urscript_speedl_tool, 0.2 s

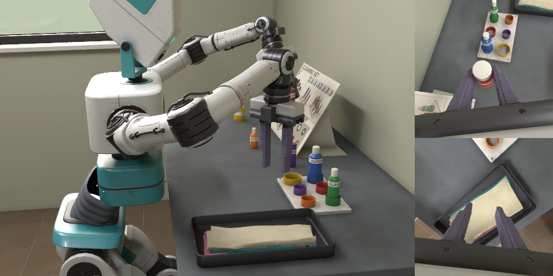R 160 472 1189, 0 100 0, 73 0 -68, 48. L 262 404 1631, 26 82 -51, -90 1 -44, 35. Base. Camera 654, -1 32 95, 100 2 0

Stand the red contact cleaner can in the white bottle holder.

speedl(in_tool([0.000, 0.000, 0.000, 0.00, 0.00, 0.00]), a=5) # right
rq_move(160) # right
speedl(in_tool([0.191, 0.040, 0.133, -0.06, 0.05, 0.16]), a=5) # left
rq_move(195) # left
set_base([0.000, 0.000, 0.00])
